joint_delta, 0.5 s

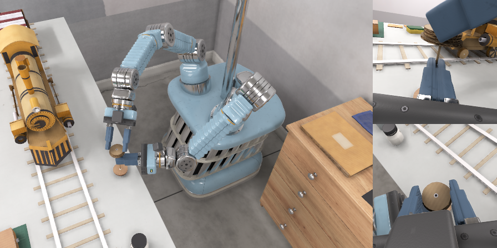R joints -40 55 6 49 -10 42 -12, 614 290 134, 44 63 -64, 82 -57 0, 44. L joints 41 17 20 119 117 49 17, 612 292 67, 91 -42 -2, -42 -91 0, 1. Torso joints 255. Camera 773 975 1016, -34 -57 -74, -88 47 5

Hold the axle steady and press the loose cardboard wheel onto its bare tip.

R500496499512499487501495 L500501500499500500501499
